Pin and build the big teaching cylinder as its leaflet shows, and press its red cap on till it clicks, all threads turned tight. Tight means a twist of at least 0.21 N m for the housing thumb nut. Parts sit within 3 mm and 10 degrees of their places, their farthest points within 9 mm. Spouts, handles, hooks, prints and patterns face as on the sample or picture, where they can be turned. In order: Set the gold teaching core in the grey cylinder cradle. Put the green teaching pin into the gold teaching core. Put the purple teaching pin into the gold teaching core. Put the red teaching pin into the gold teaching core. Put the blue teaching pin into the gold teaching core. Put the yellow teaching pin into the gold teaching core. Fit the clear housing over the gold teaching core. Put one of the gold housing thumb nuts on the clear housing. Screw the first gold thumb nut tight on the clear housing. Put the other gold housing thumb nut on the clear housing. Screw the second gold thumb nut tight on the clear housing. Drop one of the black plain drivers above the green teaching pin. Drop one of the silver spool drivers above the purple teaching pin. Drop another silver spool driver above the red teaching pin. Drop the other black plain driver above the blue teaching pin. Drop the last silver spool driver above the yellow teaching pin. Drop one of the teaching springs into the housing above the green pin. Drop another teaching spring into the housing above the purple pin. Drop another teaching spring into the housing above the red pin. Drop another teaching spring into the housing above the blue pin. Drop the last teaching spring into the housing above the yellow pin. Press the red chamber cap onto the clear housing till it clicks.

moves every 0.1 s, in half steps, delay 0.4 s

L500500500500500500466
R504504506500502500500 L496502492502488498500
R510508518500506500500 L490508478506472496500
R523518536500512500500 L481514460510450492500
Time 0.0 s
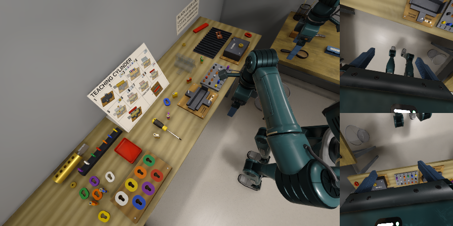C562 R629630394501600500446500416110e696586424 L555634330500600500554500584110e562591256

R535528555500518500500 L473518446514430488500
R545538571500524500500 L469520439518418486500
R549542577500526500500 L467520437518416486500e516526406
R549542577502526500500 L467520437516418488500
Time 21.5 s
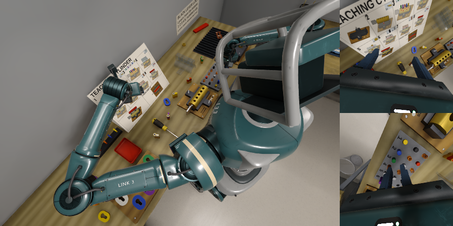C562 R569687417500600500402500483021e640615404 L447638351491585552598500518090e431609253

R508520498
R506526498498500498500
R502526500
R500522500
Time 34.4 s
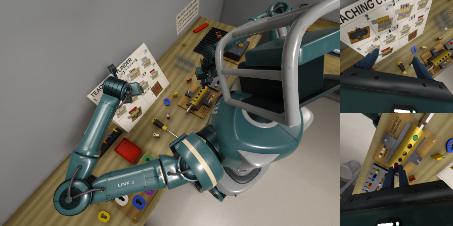C562 R535677385501600501402501483012e601602414 L446638351491585552598500518090e431609253

hold
R500500500
hold
hold
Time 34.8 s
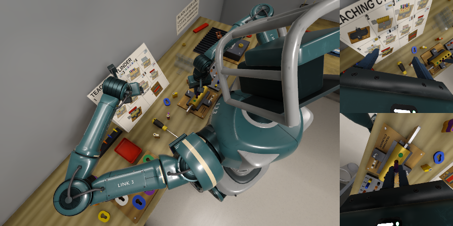C562 R526680376500600501402501483012e587603414 L446638351491585552598500518090e431609253

R500502500
R500504498
R502506498
R502508500
R500510500
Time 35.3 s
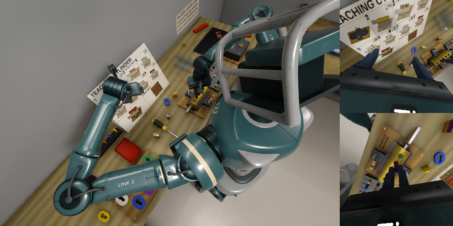C562 R526681376500600500402500483012e587604414 L446638351491585552598500518090e431609253

R500510500
R500510500
R500512500
R500512500
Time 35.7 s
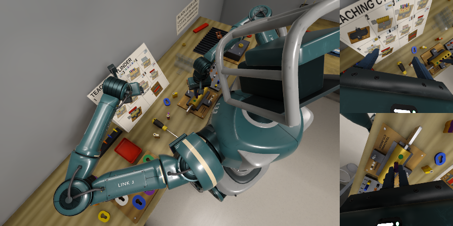C562 R526682376500600500402500483012e587604414 L446638351491585552598500518090e431609253

R500510500
R500510500
R500510500
R500512500e494498498
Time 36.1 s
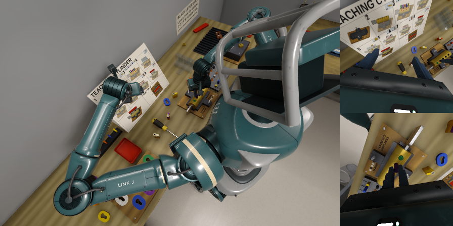C562 R526685376500600500402500483012e586605414 L446638351491585552598500518090e431609253

R500512500e494498498
R500510500
R500510500
R500510500
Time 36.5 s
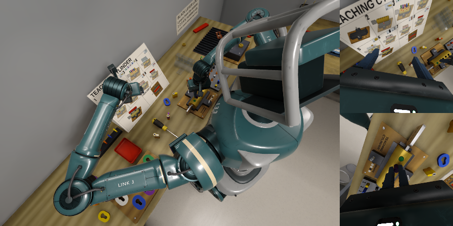C562 R526687376500600500402500483012e586607414 L446638351491585552598500518090e431609253

R500510500500500500510
R500506500500500500509
hold
hold
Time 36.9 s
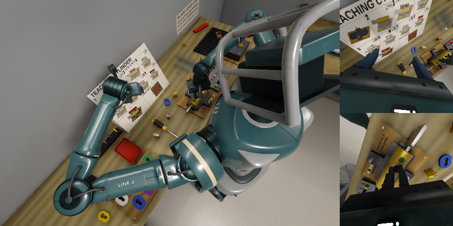C562 R526689376500600500402500483012e585607414 L446638351491585552598500518090e431609253

hold
hold
hold
R502488506
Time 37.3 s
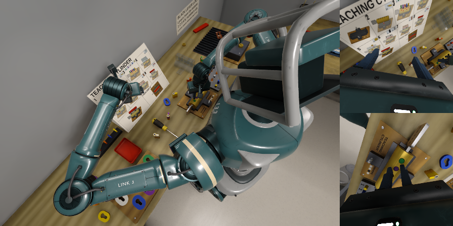C562 R526690376500600500402500483021e584608414 L446638351491585552598500518090e431609253

R506476516
R519478542
R533488569
R542496587
